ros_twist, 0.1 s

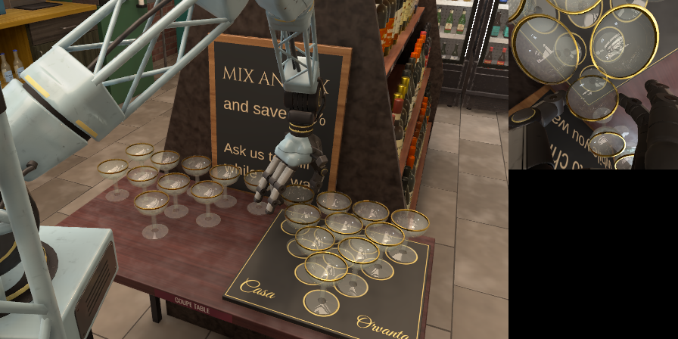R 655 -424 106, 0 0 -100, -49 87 0, 82, tips 0 -56 176, 30 97 176, 0 50 178, -30 99 175. Base. Camera -348 -346 721, 88 3 -48, 4 -100 2

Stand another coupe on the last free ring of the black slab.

twist: {linear: {x: 0.000, y: 0.000, z: 0.000}, angular: {x: 0.00, y: 0.00, z: 0.00}}
gripper: {position: 0.085}
thumb: {thumb_x: 0.000, thumb_y: -0.022, thumb_z: 0.000}
index: {index_x: 0.000, index_y: 0.000, index_z: 0.000}
middle: {middle_x: 0.000, middle_y: 0.019, middle_z: 0.000}
ring: {ring_x: 0.000, ring_y: 0.000, ring_z: 0.000}
cmd_vel: {linear: {x: 0.000, y: 0.000}, angular: {z: 0.00}}
